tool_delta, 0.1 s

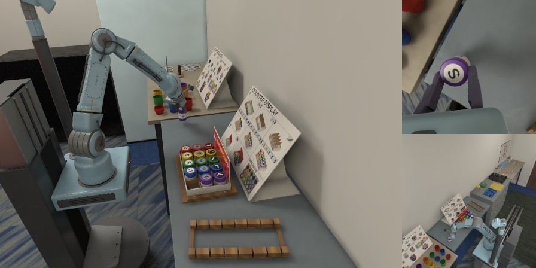R -110 604 1227, 25 91 34, 82 -1 -57, 41. Base. Camera 694, -2 52 85, 100 4 0

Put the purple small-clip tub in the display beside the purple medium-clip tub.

R476533468500500500490
